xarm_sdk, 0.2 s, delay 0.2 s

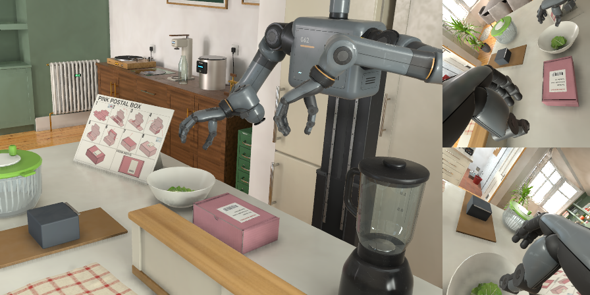R 487 -204 1151, 30 -18 -94, 79 -51 35, 60, tips 17 9 123, 27 85 125, 6 85 125, -16 85 121. L 508 230 1301, -4 7 -100, -54 84 8, 35, tips 17 -21 124, 26 -73 125, 6 -73 125, -15 -73 121. Base. Camera 1497 1010 1644, -65 -70 -31, -74 67 4
right.set_servo_cartesian([487.0, -204.1, 1150.9, 159.7, -0.4, 57.5])
right.set_gripper_position(529)
right.move_thumb(16.9, 8.7, 123.3)
right.move_index(27.0, 85.0, 124.7)
right.move_middle(5.6, 84.8, 124.6)
right.move_ring(-16.0, 85.2, 121.1)
left.set_servo_cartesian([508.1, 229.8, 1300.9, 175.4, 0.3, -147.2])
left.set_gripper_position(310)
left.move_thumb(16.7, -21.4, 123.7)
left.move_index(25.9, -72.7, 125.2)
left.move_middle(5.6, -73.0, 124.9)
left.move_ring(-14.9, -72.5, 121.4)
base.move(0.0, 0.0, 0.0)

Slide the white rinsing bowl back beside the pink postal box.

finish()
